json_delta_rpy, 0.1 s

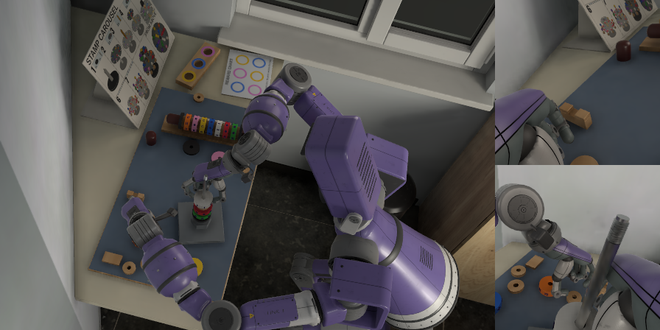R 510 1 154, -2 34 -94, 100 6 0, 31, tips 15 16 110, 16 79 110, 6 45 63, -11 43 55. L 661 30 32, -19 -28 -94, -82 58 0, 27, tips 16 -18 107, 16 -75 108, 6 -44 74, -10 -40 66. Base. Camera 390 740 1539, 2 -54 -84, -97 -21 12

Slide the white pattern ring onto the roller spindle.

{"right": {"position": {"x": 0.1, "y": -0.1, "z": -3.3}, "grip": 0.17, "thumb": {"thumb_x": 0.4, "thumb_y": -2.5, "thumb_z": 0.4}, "index": {"index_x": -0.1, "index_y": 2.1, "index_z": 0.9}}}
